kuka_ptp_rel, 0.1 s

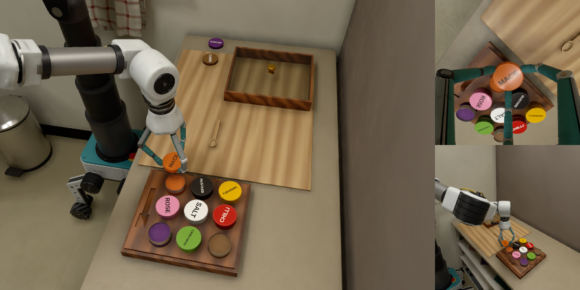R joints 65 78 -95 120 68 -67 32, 424 -407 98, 2 0 -100, 97 26 2, 52, tips 0 -31 197, 29 18 199, -27 18 198. Torso joints 518. Base. Camera 650 -950 870, -12 62 -78, 98 19 -1

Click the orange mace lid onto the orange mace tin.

PTP_REL {A1 -0.45, A2 0.03, A3 0.08, A4 -1.28, A5 0.13, A6 0.83, A7 -0.80}
GRIP(37.6)
